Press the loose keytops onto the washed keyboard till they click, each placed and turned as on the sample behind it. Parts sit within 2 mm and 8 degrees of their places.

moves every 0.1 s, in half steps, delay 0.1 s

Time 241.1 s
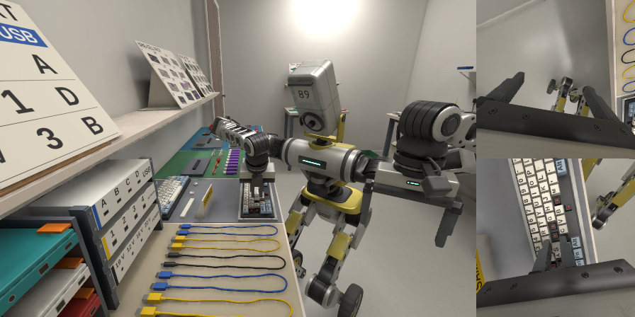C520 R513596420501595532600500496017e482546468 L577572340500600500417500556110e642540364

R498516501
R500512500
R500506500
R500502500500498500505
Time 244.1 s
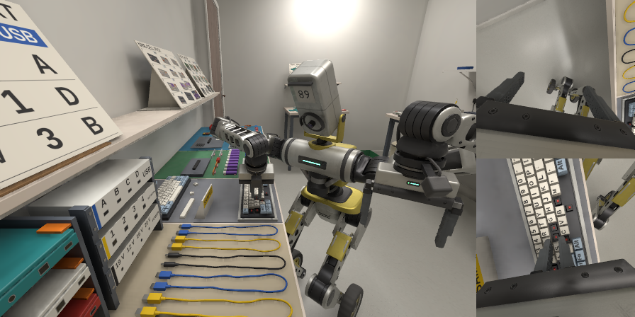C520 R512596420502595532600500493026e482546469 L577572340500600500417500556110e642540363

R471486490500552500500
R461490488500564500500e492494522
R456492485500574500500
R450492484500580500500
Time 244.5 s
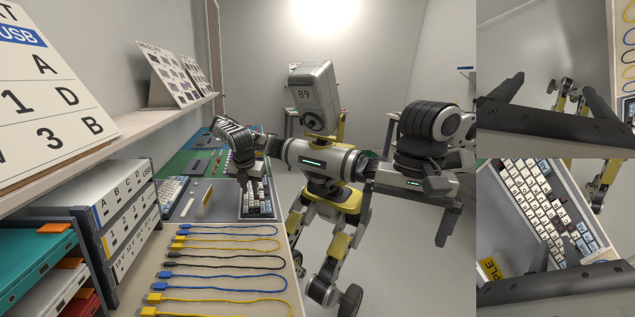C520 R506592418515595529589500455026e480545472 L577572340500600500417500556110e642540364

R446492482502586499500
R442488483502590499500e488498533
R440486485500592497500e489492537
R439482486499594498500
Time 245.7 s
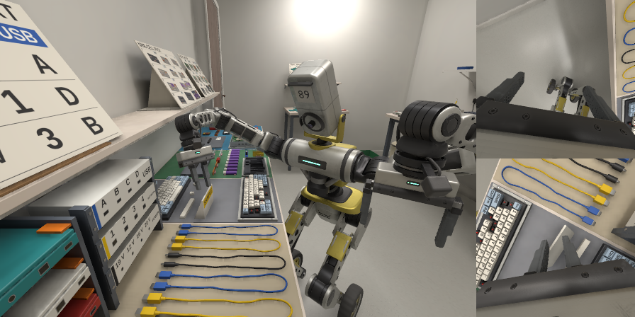C520 R467583413520593469416500446026e476541499 L577572340500600500417500556110e642540364

R441558513504574499500e488518520
R445572515506560501500e483530511
R455568512506544501500e486528502
R474546506503524500500e492518499
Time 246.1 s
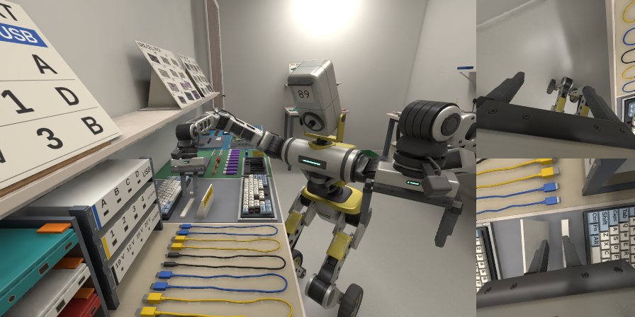C520 R454595416501594466400500498026e474543504 L577572340500600500417500556110e642540364

R491520502501508502500
hold
hold
R500500500
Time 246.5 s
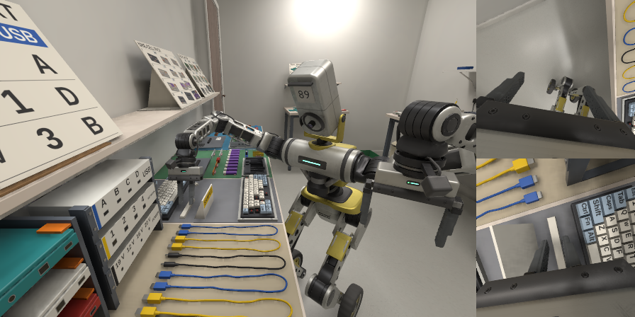C520 R451601417497595468400500509026e473546504 L577572340500600500417500556110e642540364

hold
R500502500
R501514502e494512502
R501524502e488524505
R500522500
R500514500
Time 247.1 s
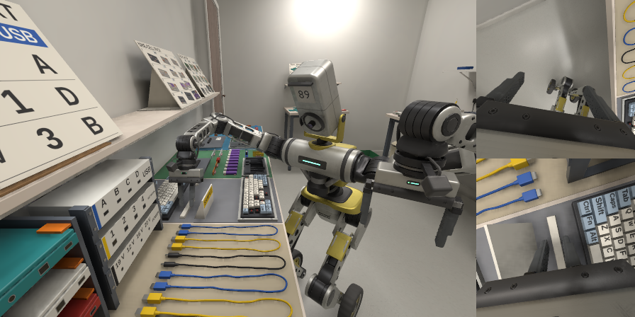C520 R451604417497595468400500509026e472548504 L577572340500600500417500556110e642540364

R500506500
R500502500500500500489
hold
hold
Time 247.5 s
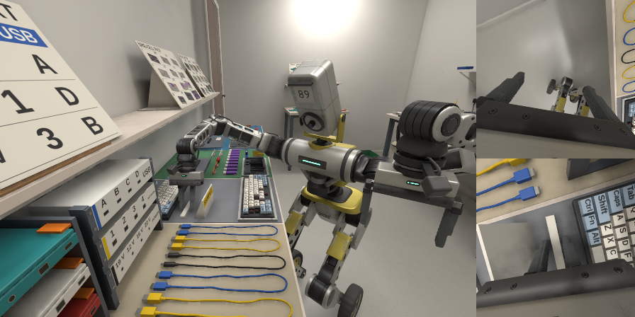C520 R451606417497595468400500509017e472549504 L577572340500600500417500556110e642540364

R500500500500500500497
R500498500
R500488500
R501472502
R514452507
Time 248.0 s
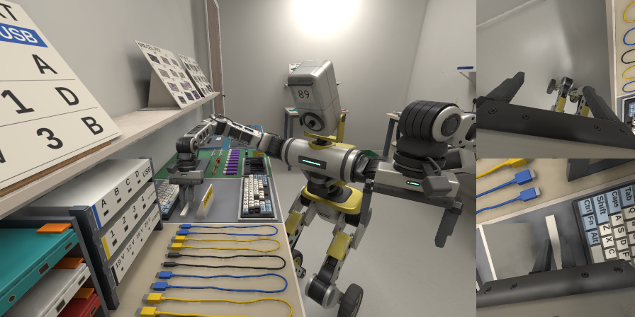C520 R451604417497595468400500509017e472549504 L577572340500600500417500556110e642540364

R530434511500498500500
R551422517
R569420521502498499500
R590438524e523466530
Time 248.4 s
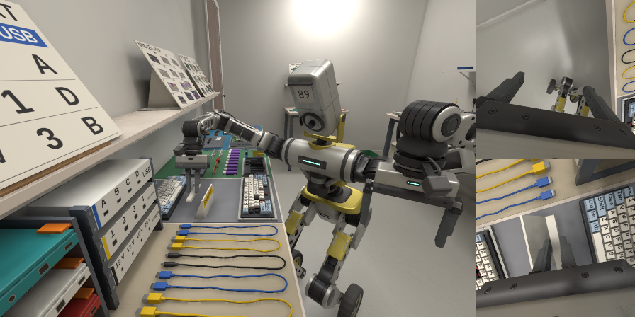C520 R459589420497595467400500508017e474544508 L577572340500600500417500556110e642540364

R607462525500498500500e523470533
R620484525500496500500e519478529
R627504524e516482523
R629520523500498497500e516480513
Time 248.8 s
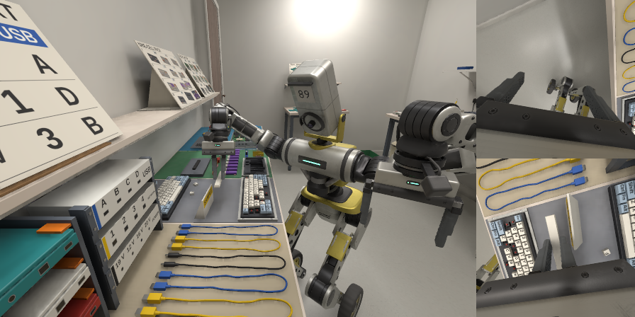C520 R484582425497595468400499506017e479538514 L577572340500600500417500556110e642540364

R629532523500496497500e517478502
R622538521e518474490
R609542518e519472479
R590538514500498500500e518472475
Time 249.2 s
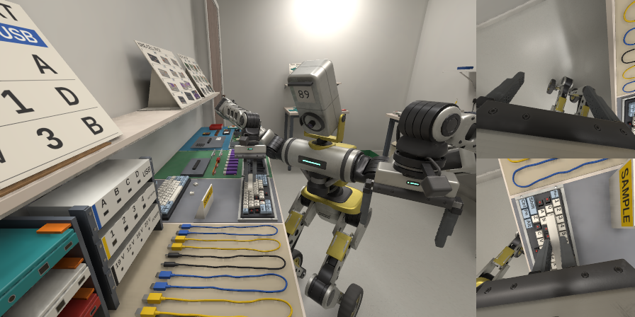C520 R511588430498595468400500505017e483533515 L577572340500600500417500556110e642540364

R567532509e515476477
R538524505500498497500e507488484
R514516501
R502510499
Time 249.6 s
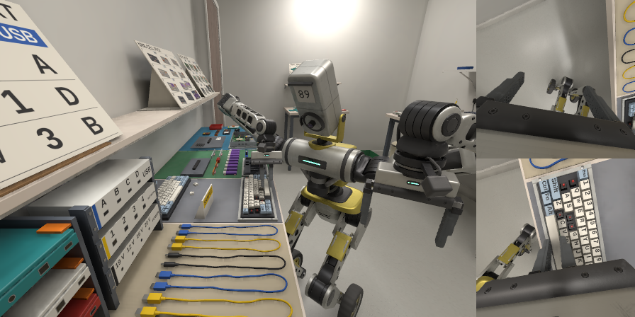C520 R523595432499595468400500504017e486528510 L577572340500600500417500556110e642540364

hold
hold
hold
R500508500
R500516500
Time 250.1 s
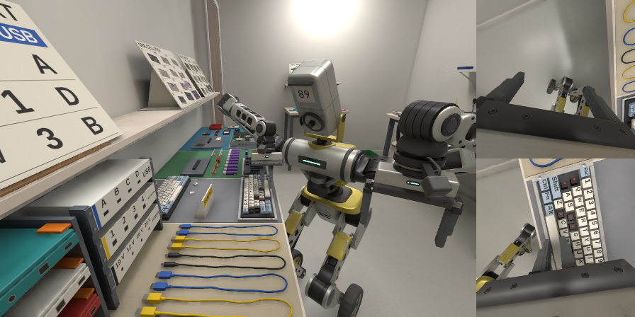C520 R523596432499595468400500503017e486528509 L577572340500600500417500556110e642540364

R500516500
R500512500
hold
R500502500500500500505
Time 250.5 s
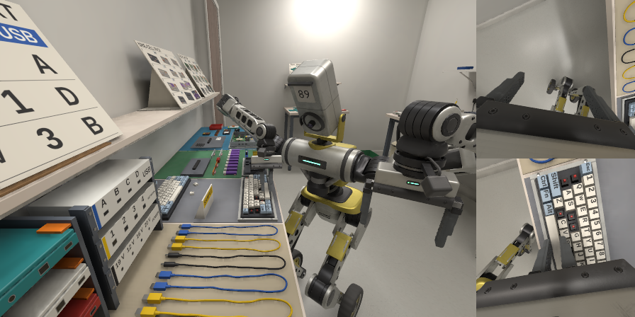C520 R523599432499595468400500503017e485528508 L577572340500600500417500556110e642540364

hold
R500498500
R500490500
R500484500
